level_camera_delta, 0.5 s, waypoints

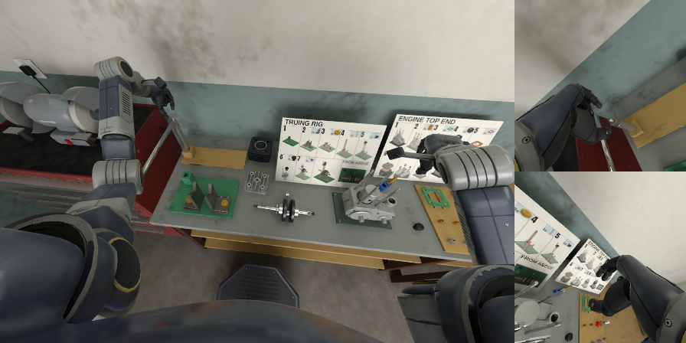R 475 391 305, 39 91 15, 40 -32 86, 47, tips 15 16 124, 24 78 125, 6 78 126, -10 40 66, -22 39 59. L -364 444 609, 0 100 0, -13 0 -99, 26, tips 15 -18 124, 15 -75 125, 6 -43 74, -10 -40 66, -21 -39 60. Base. Camera 730, 0 82 57, 100 0 0

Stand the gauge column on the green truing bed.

R500500500500500500501t500500500i500500500m500500500r500500500l501500499 L499546499500486500492t501495500i500505500m500499500r500500500l500499500 B500500500
